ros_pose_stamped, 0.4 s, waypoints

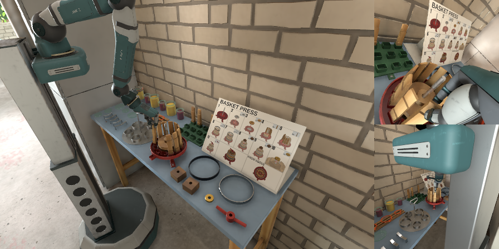R 344 -205 1002, 7 8 -99, 67 -74 -2, 0, tips 15 36 124, 16 55 125, 7 45 64. Base. Camera 125 -1022 1535, 37 75 -55, 87 -49 -7
pose: {position: {x: 0.3437, y: -0.2054, z: 1.0019}, orientation: {x: -0.931, y: -0.360, z: -0.047, w: 0.027}}
gripper: {position: 0.0000}
thumb: {thumb_x: 0.0147, thumb_y: 0.0363, thumb_z: 0.1242}
index: {index_x: 0.0162, index_y: 0.0547, index_z: 0.1254}
middle: {middle_x: 0.0066, middle_y: 0.0448, middle_z: 0.0637}
base: {forward: 0.0000, left: 0.0000, turn_left: 0.000}

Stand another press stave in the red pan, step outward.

pose: {position: {x: 0.3413, y: -0.2081, z: 1.0010}, orientation: {x: -0.938, y: -0.340, z: -0.071, w: 0.004}}
thumb: {thumb_x: 0.0151, thumb_y: 0.0443, thumb_z: 0.1213}
index: {index_x: 0.0173, index_y: 0.0465, index_z: 0.1226}
middle: {middle_x: 0.0066, middle_y: 0.0443, middle_z: 0.0639}
